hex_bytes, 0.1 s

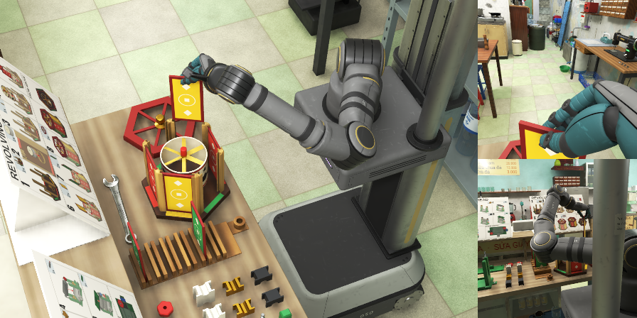R -102 1193 1176, -64 75 18, 19 -7 98, 1, tips 13 33 105, 18 46 106, 4 47 105. Base. Camera 1507, 1 78 62, 100 -1 0

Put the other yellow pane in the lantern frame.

7E87FE822800800800FFF800800800800800800800800800800800800
